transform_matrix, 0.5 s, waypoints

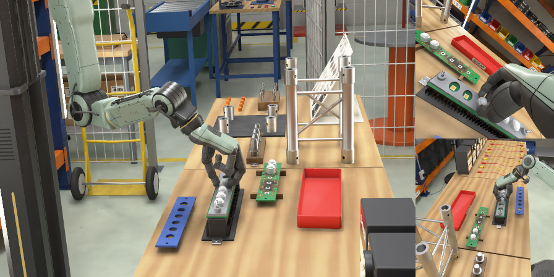R 490 -211 88, 0 0 -100, 100 -6 0, 17, tips 19 37 149, 31 74 150, 8 74 150, -14 52 67. Camera 617 -1909 736, -9 95 -30, 100 8 -6
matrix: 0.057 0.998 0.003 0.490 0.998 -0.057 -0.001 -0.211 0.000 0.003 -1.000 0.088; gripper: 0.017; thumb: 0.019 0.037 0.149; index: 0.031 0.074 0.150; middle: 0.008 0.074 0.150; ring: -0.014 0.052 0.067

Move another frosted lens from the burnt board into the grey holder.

matrix: 0.057 0.998 0.003 0.490 0.998 -0.057 -0.001 -0.212 -0.001 0.003 -1.000 0.087; gripper: 0.021; thumb: 0.019 0.036 0.149; index: 0.031 0.076 0.150; middle: 0.008 0.076 0.150
